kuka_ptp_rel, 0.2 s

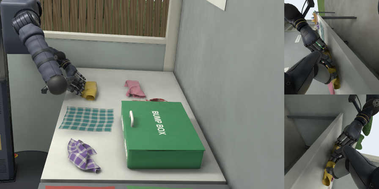R joints 33 43 -104 127 -39 -61 21, 333 -54 23, 78 -12 -62, 16 99 0, 24, tips 15 27 124, 21 67 126, 4 67 125, -13 64 122, -29 67 110. L joints -15 41 -37 125 29 -26 -75, 355 84 23, 78 -12 -62, 15 99 0, 23, tips 15 -28 124, 21 -66 126, 4 -65 125, -13 -64 122, -29 -68 110. Torso joints 748. Base. Camera 187 -1924 832, 25 89 -39, 97 -23 8

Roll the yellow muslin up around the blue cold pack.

R: PTP_REL {A1 -0.05, A2 0.59, A3 -0.02, A4 0.19, A5 -0.28, A6 0.33, A7 0.21}
R: GRIP(30.8)
R: SET_thumb({thumb_x -0.1, thumb_y 1.1, thumb_z 0.3})
R: SET_ring({ring_x -0.2, ring_y 2.6, ring_z -0.4})
R: SET_little({little_x 0.9, little_y 2.3, little_z -0.7})
L: PTP_REL {A1 -0.04, A2 0.74, A3 0.11, A4 0.07, A5 0.47, A6 0.47, A7 0.07}
L: GRIP(29.8)
L: SET_thumb({thumb_x -0.5, thumb_y -1.0, thumb_z 0.2})
L: SET_index({index_x 0.1, index_y 1.1, index_z -0.7})
L: SET_ring({ring_x -0.2, ring_y -2.5, ring_z -0.4})
L: SET_little({little_x 0.8, little_y -2.4, little_z -0.9})
